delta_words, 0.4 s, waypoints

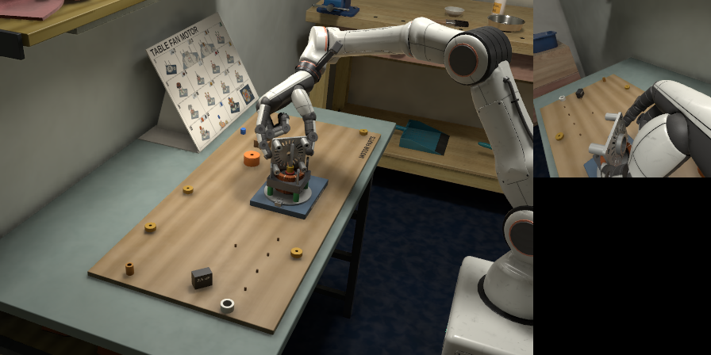R 76 629 1216, 16 75 -64, -97 0 -24, 48, tips 21 19 176, 21 115 178, 9 61 93, -14 58 83, -30 58 75. Base. Camera 766, 2 50 86, 100 -4 0

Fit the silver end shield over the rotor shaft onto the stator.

R up 4 close 14t501527496i503474497m500502496r499502497l500502498 B500500500
